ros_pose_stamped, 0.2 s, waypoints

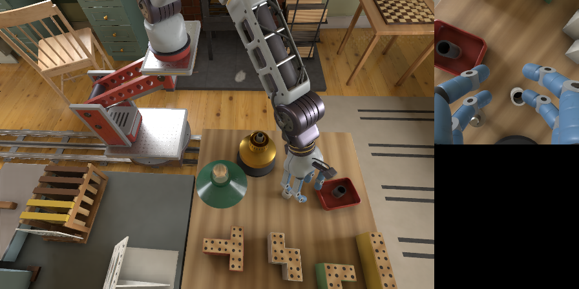R 757 -591 98, 26 -32 -91, -78 -63 0, 38, tips 18 -27 146, 18 27 146, -18 27 146, -18 -27 147. Base. Camera 567 -815 702, -9 51 -86, 100 7 -6
pose: {position: {x: 0.7572, y: -0.5907, z: 0.0980}, orientation: {x: 0.883, y: -0.420, z: 0.190, w: 0.090}}
gripper: {position: 0.0379}
thumb: {thumb_x: 0.0181, thumb_y: -0.0272, thumb_z: 0.1465}
index: {index_x: 0.0184, index_y: 0.0267, index_z: 0.1462}
middle: {middle_x: -0.0184, middle_y: 0.0272, middle_z: 0.1464}
ring: {ring_x: -0.0184, ring_y: -0.0273, ring_z: 0.1465}
base: {forward: 0.0000, left: 0.0000, turn_left: 0.000}

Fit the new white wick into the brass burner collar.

pose: {position: {x: 0.7346, y: -0.5920, z: 0.0995}, orientation: {x: 0.879, y: -0.429, z: 0.187, w: 0.091}}
gripper: {position: 0.0380}
thumb: {thumb_x: 0.0180, thumb_y: -0.0273, thumb_z: 0.1465}
index: {index_x: 0.0184, index_y: 0.0261, index_z: 0.1461}
middle: {middle_x: -0.0184, middle_y: 0.0271, middle_z: 0.1464}
ring: {ring_x: -0.0184, ring_y: -0.0265, ring_z: 0.1465}
